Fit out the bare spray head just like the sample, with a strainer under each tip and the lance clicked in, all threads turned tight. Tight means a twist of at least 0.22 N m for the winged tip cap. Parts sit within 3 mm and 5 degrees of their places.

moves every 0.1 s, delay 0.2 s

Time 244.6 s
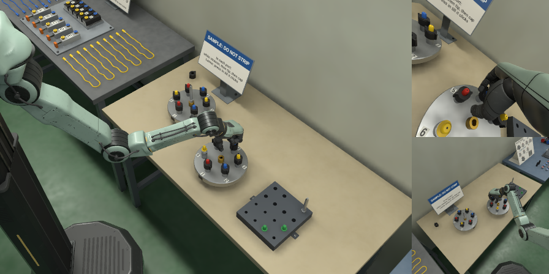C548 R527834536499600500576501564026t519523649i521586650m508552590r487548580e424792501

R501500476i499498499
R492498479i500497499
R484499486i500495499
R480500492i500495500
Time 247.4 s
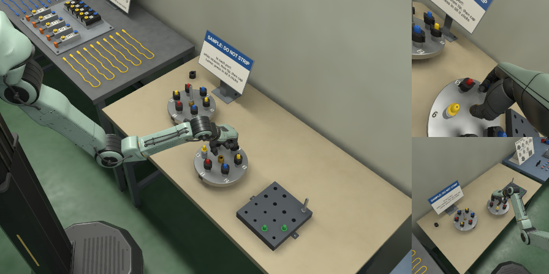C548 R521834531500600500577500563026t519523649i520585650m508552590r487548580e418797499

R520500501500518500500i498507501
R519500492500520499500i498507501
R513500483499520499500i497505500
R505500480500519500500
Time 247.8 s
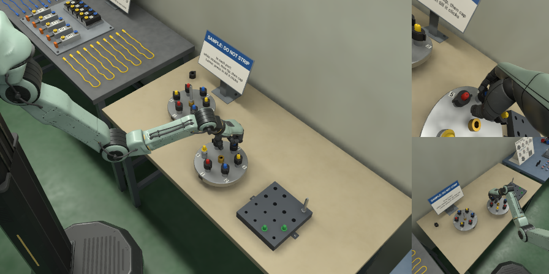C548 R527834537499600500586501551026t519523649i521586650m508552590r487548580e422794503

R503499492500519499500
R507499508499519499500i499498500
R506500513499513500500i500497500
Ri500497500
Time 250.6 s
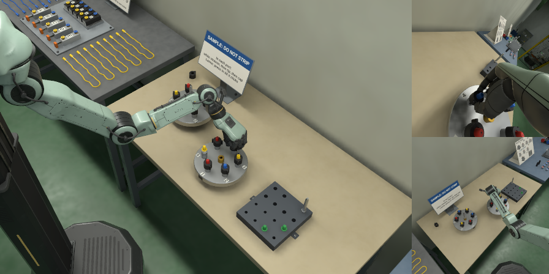C548 R533834534500600500576500435012t513533648i523577649m509553577r487551568e428786518

R499499499499521501500t517530490i501475491
R499499499500514501500
R499499499501511501500t519531490
R499499499500510501500
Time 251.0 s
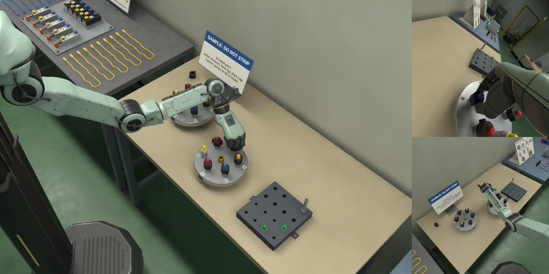C548 R533834535501600499548499412013t511533648i523576649m509554576r486551567e435777524

R499499499500498500500t521532490i503477492
hold
hold
hold
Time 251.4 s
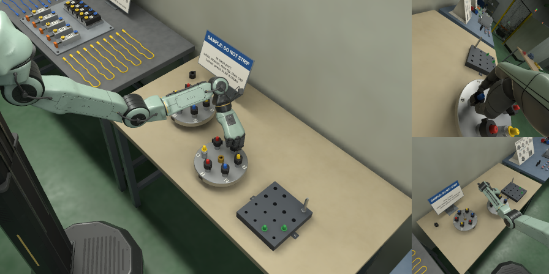C548 R533834535501600499542499409014t511532648i521576649m509555576r486551567e437775525

Rt520532489
Rt515525493i502482494
Rt506508499i501494499
Rt500499500i500501500
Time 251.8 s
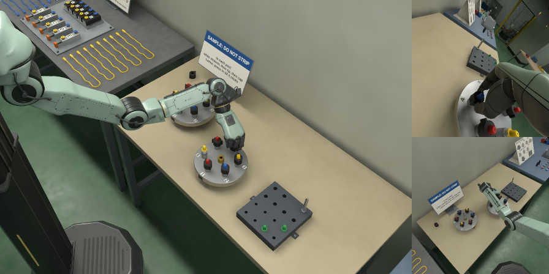C548 R533834535501600500544499410014t513532648i521576649m509555576r486551567e437776525

hold
Rt501500500i499501500
Rt502500500i499501500
R499500500500501500500t502498500i499504500
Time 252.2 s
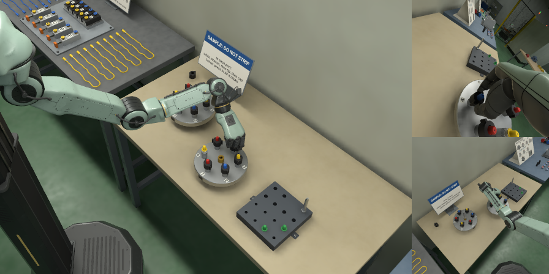C548 R533834534501600500544500410017t511529648i522577650m509555576r486551567e437776525

Rt504494500i498509500m500499504r500499503
Rt507494500i497512500m500498508r500497507
Rt506497500i497511500m500498509r500497508
R500499500t504501500i499504500m499499508r500498507
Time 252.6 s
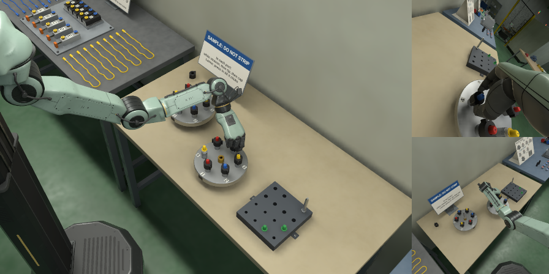C548 R533834534501600500543500410024t514525648i521583650m509554578r487551569e437775525

R500494500t501500500m499500505r500500505
R500488500500499500500t501500500m500500504r500500504
R498479498500495500500
R495472496500491500500
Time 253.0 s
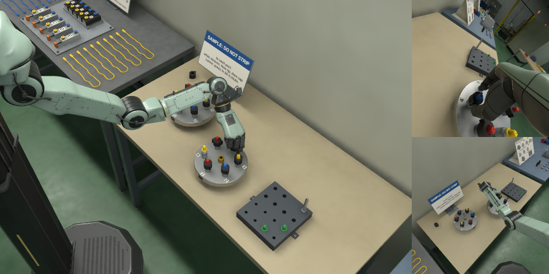C548 R533832534501600500543500410028t518524648i519590650m508552588r487548578e437775525

R490474493500488500500
R485481489500485500500
R483487487500483500500
R483490487500482501500
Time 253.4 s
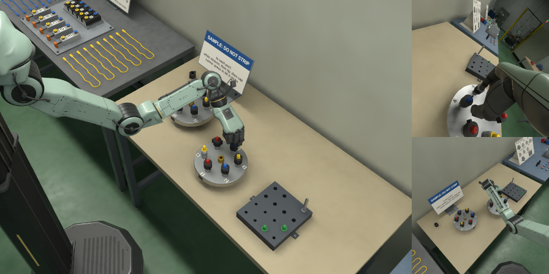C548 R530822532501600500556500417028t519524648i519589650m508552589r487548580e433781522

R483493486500482501500
R483495486500482500500
R482496487500482500500
R482496487500483501500
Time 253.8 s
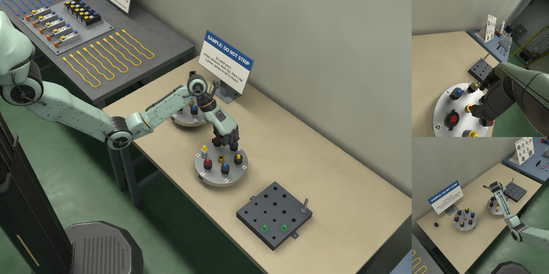C548 R522818526501600500576500436028t519524648i519589650m508552589r487548580e422791515

R483497487500483500500
R483498487500482500500
R482498486500482501500
R482498486500483501500
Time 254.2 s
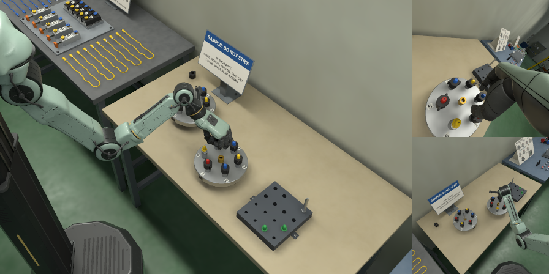C548 R514816521501600500591499459028t519524648i519589650m508552589r487548580e413798508

R481500486500483500500
R481500485500483500500
R479500484500483501500
R478500483500484501500
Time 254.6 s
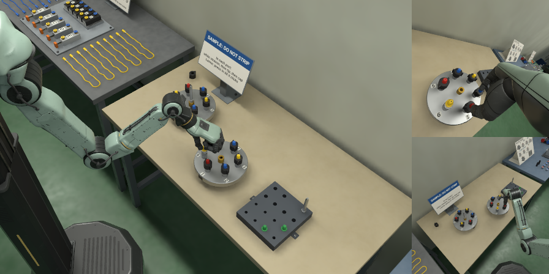C548 R506815515501600500599499485028t519524648i519589650m508552589r487548580e404803502

R482501486500487500500
R488501491500492500500
R494501495500496501500
R498501499
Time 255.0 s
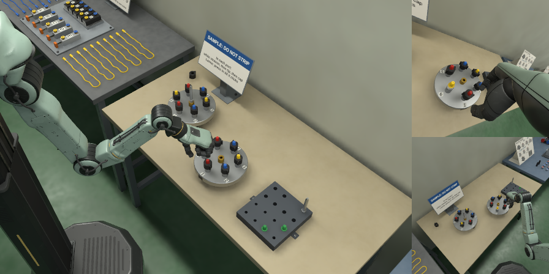C548 R497815509501600500600499507028t519524648i519589650m508552589r487548580e396806496

R500500500
hold
hold
B502500503
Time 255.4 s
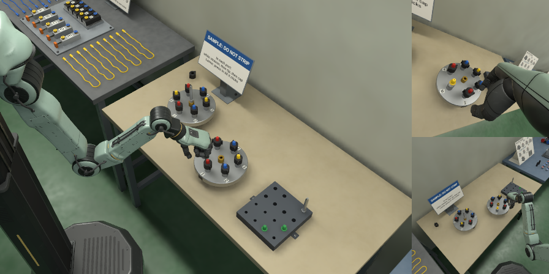C548 R496815508500600500600500509028t519524648i519589650m508552589r487548580e395806496

B505500510
B509500518
B513500526
R501501502 B517501533
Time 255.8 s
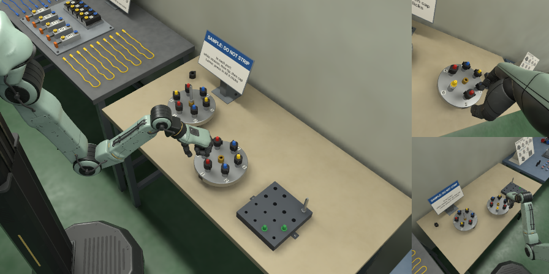C548 R497815511500600500599500511028t519524648i519589650m508552589r487548580e396806496

B520501540
B524501545
B527501550
B529502556
